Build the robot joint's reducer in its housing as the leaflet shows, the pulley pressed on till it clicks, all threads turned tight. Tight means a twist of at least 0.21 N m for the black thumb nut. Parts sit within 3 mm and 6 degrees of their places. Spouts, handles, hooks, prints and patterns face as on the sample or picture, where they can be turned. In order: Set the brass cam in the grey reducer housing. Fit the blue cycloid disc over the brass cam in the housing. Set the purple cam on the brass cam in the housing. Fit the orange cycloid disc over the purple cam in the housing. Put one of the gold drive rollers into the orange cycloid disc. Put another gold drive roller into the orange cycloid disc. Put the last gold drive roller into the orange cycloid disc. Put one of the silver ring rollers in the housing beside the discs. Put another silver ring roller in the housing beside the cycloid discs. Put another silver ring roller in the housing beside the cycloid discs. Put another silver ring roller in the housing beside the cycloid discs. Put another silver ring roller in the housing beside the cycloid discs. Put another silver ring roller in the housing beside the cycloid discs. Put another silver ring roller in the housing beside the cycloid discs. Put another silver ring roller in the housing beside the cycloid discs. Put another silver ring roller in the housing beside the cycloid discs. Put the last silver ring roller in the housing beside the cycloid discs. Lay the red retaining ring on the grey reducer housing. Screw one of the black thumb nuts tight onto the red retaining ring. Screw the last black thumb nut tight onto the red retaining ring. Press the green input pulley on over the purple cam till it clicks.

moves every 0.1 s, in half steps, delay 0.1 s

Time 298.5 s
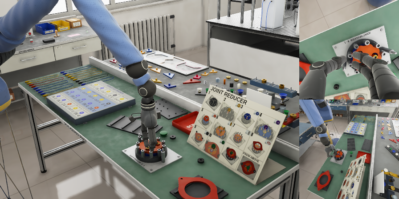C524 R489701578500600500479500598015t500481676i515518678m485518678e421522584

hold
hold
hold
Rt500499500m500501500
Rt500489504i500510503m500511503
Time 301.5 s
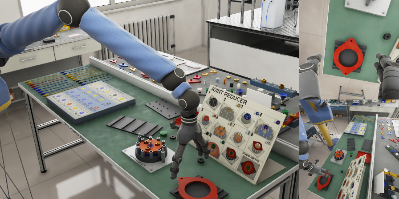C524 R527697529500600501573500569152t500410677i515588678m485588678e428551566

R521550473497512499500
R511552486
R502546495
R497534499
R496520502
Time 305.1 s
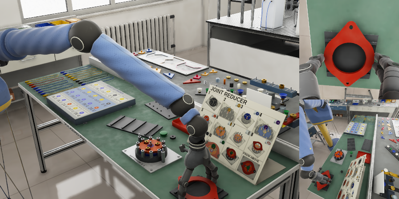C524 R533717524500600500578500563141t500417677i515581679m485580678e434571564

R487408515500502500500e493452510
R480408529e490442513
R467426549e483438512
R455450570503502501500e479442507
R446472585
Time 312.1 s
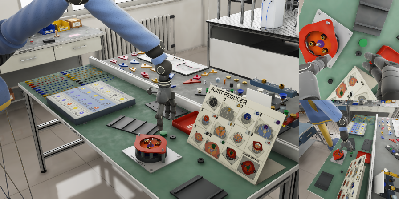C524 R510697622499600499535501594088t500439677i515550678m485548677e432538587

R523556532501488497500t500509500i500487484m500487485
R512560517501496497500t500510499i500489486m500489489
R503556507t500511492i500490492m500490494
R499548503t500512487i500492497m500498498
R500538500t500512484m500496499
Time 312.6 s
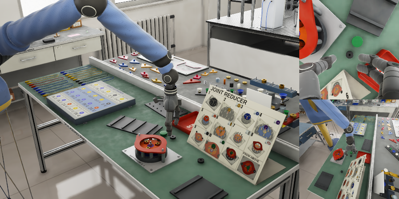C524 R514712628499600499526501597056t500453674i515532661m485530660e439549590

R497520499t500511489m500497500
Rt500509495
Rt500507499i500499500
Rt500495504i500498500m500499500
Rt500500501i500495498m500495498
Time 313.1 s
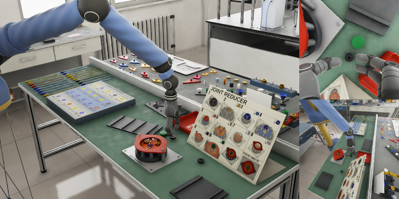C524 R515717628500600499526501596034t500470659i515527660m485526660e441553590

Rt500503499i500500501m500499500
Ri500501501m500501501
Ri500502501
hold
hold
hold
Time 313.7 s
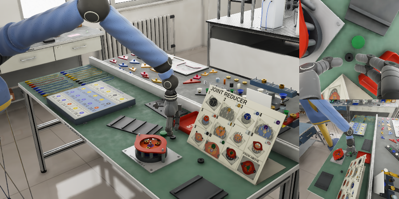C524 R515717628500600499526501596031t500472659i515526660m485526660e441553590

R499510498
R501526497
R499534498
R499530498t500505500i500496500m500495500
R499516498i500495500
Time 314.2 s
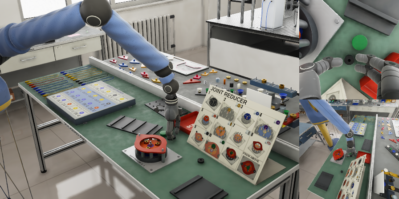C524 R515724628500600499526501596029t500473659i515525660m485525660e443558591

R496506500t500505500i500495500m500494500
R496498500t500498500i500495500m500495500
Ri500495500m500495500
Rt500500499i500499499m500499499
Rt500504498i500500499m500500499
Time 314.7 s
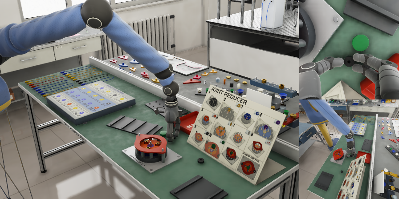C524 R515725628500600499526501596022t500474659i515519660m485518661e443559591

Rt500506498i500499499m500499499
Ri500498499m500498499
Rt500505499i500496499m500496499
hold
Rm500495498
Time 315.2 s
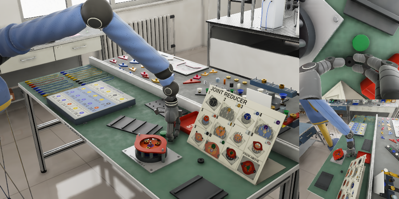C524 R515725628500600499526501596019t500478658i515519660m485519660e443559591

Ri500496498
hold
hold
hold
hold
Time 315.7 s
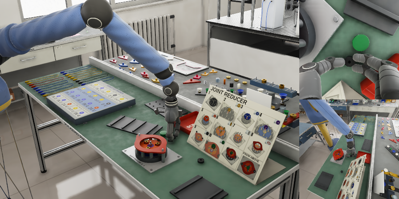C524 R515725628500600499526501596018t500477658i515519660m485518660e443559591

hold
R497488499
R497474499500498500500
R497456499500496500500t500505498i500497499m500497499
R497438499500492500500i500497500m500497500
R492418497500482500500e482448508
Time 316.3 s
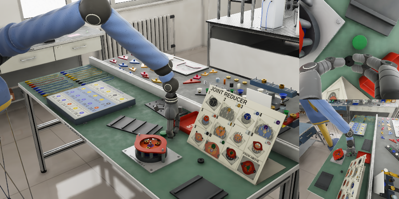C524 R515717628500600499523501597017t500478659i515518659m485517660e441553590

R484410494500470500500t500505497i500496499m500496499
R463414486501464502500t500506497
R442430477501464502500
R425458468500466500500
R411484461500466500500
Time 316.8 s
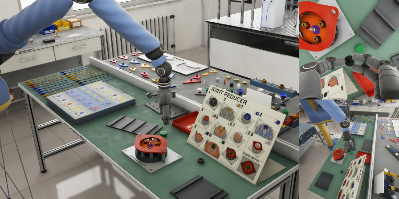C524 R503698623501600499492501600016t500478659i515517660m485517660e429531589

R406498461501466502500
R406500461501464502500
R411504463501466502500e479472498
R420510467501472502500
R442522477498484501500
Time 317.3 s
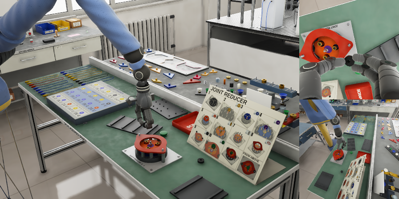C524 R481699614501600500463500593016t500478659i515517660m485517660e422522587

R468530488
R486524493
R497508497501492502500
R497496499501458502500
R497494499500420500500
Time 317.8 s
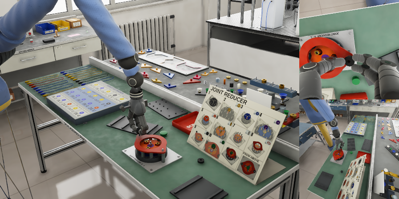C524 R475705612500600500453500588016t500478659i515517660m485517660e422522586

R498496501500404500500
R498496501500398500500
R498498501500398500500
R498498501500400500500e515498550
R497496499500400500500
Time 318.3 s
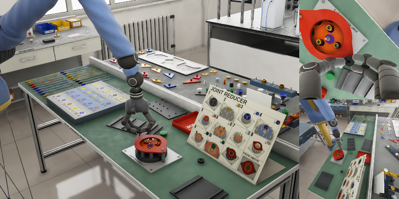C524 R475705612500600500400500507016t500478659i515517660m485517660e424518600

R497494499499398498500
R497494499501400497500
R497496497500398500500
R497498497500400500500
R499498498500400500500e519508553
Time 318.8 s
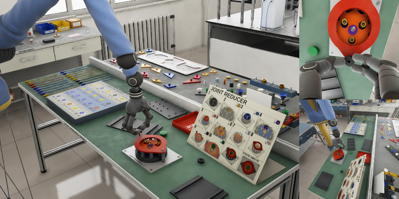C524 R475705612500600500437500422016t500478659i515517660m485517660e426516613

R499496498500400500500
R498496501500398500500
R497496499500398500500
R497496499500398500500
R497496499500412500500
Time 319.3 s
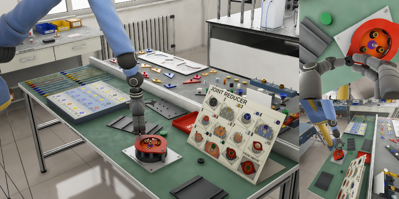C524 R475705612500600500528500404016t500478659i515517660m485517660e429516628

R497498499500450500500
hold
hold
hold
hold
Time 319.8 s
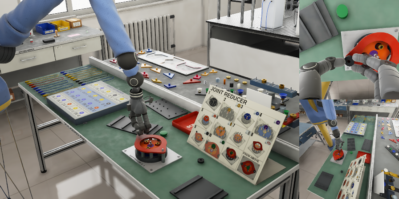C524 R475705612500600500548500412016t500478659i515517660m485517660e429517631

hold
R497496499508500503500
R498496496514500507500
R497498493517500510500
R496498495519500509500
R498498496518500507500t500507496m500497500
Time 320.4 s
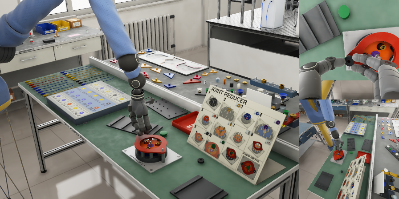C524 R475705611495599509548510413016t500478659i515517660m485517660e430518624

R496498495517500508500
R498498496517500510500
R498498496517500508500
R498502496511500504500
R497504497
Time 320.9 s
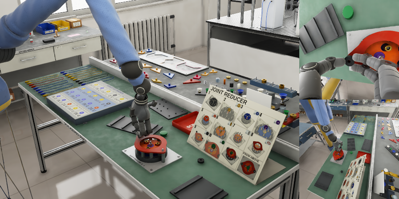C524 R475705611487596526546529416016t500479659i515518660m485517661e431523611

R496504502
R496508502
hold
Rt500506496i500498500m500497499
hold
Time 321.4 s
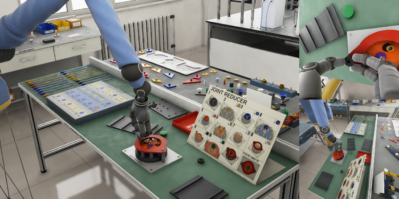C524 R475706611487596526546530416016t500478658i515517659m485517660e432524610

R497506499
hold
hold
hold
hold
R497498499
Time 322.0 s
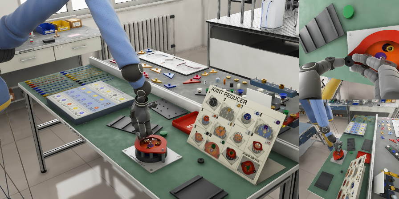C524 R475706611487595527546530416016t500478658i515517659m485516660e432524610

R497494499
R496494502
hold
R497494499
hold
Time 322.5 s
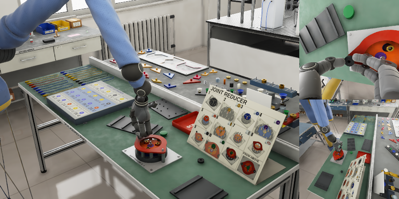C524 R475705611487596526546530416016t500478658i515518660m485517660e431523611

hold
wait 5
R496498502
hold
R497500499
R497502499
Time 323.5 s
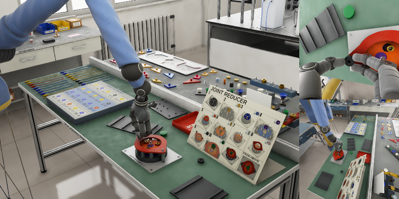C524 R475706611487596526546529416016t500478658i515518660m485517660e431523611

R497502499
hold
hold
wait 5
R497500499
R497502499500502500500
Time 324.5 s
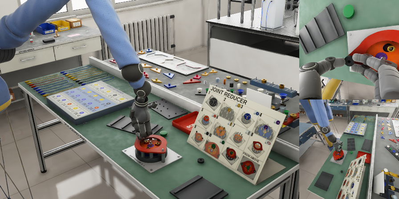C524 R475706611487596526546529416016t500478658i515518660m485517660e432524611

R497500499500516500500
R497500497500530500500
R497500497500536500500
R496500495500538500500
R496498495500538500500e496506476
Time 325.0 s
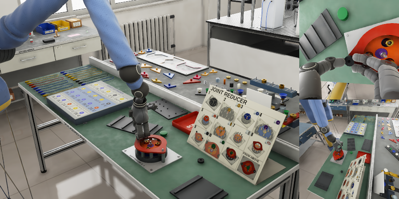C524 R475707612492596529527530408016t500478658i515518660m485517660e430523605

R495498498500538500500
R495498498500538500500
R494498496499538498500
R494498496499538498500
R494498496500540500500
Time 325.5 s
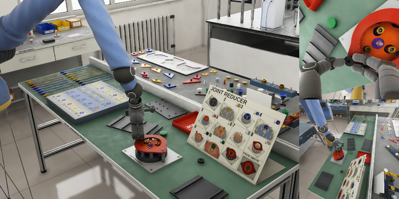C524 R475707612503596529493529405017t500478658i515517660m485517660e426521599

R494498496500538500500
R494500496500538500500
R494498496500538500500
R494498496500536500500t500505498i500498500
R494500496500522500500t500502499i500499500m500499500
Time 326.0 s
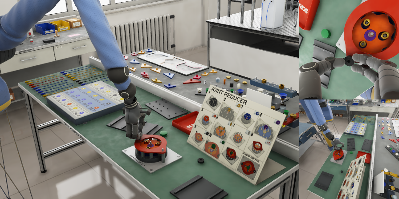C524 R475707612512596527463530412017t500478658i515517660m485516660e424520596

Rt500499500i500501500m500501500
Rt500498500i500503500m500503500
Rt500497500i500504500m500504500
Rt500496500i500505500m500505500
Rt500495500i500506500m500507500
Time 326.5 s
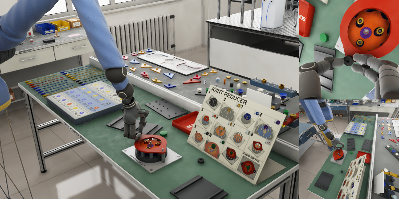C524 R475707611515596526455530416021t500475659i515520660m485519660e423519595

Rt500497500
Rt500501500
Rm500501500
R498496501498500501500
R499496503485500506500
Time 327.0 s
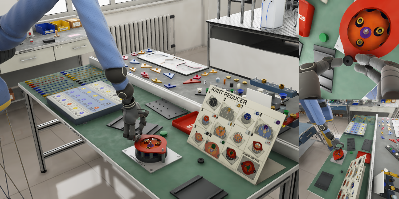C524 R474707611514596526455529416030t500473658i515525660m485525660e423519595

R500498504472502515500
R501498508467502519500
R503498507467500519500
R502498504479500512500
hold
